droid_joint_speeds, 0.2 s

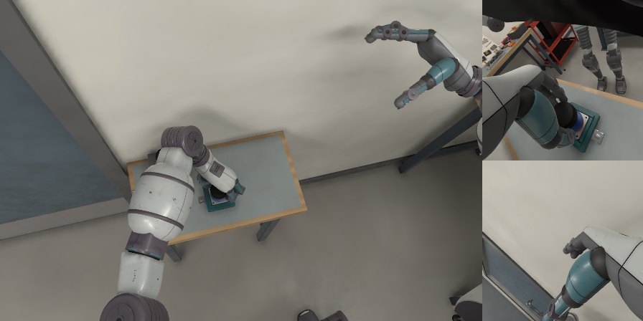R joints 30 51 10 128 -90 42 -113, 570 -241 609, 16 99 -5, 96 -15 23, 119, tips 21 -14 152, 30 130 154, 6 130 155. L joints 71 32 -68 80 100 -94 -96, 637 100 83, 1 1 -100, 78 63 1, 56, tips 23 -19 153, 34 -96 155, 9 -95 154. Torso joints 552. Camera 341 266 1284, 27 -21 -94, -48 -88 6

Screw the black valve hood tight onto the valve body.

[-0.01, 0.00, 0.02, -0.01, 0.02, 0.00, -0.02, 0.00, 0.000, 0.000, 0.000, 0.000, 0.000, 0.000, 0.000, 0.000, 0.000, -0.30, 0.44, 0.23, 0.59, -0.20, 1.14, 1.73, 0.52, 0.000, 0.000, 0.000, 0.000, 0.008, 0.000, 0.000, 0.007, 0.000, 0.000]
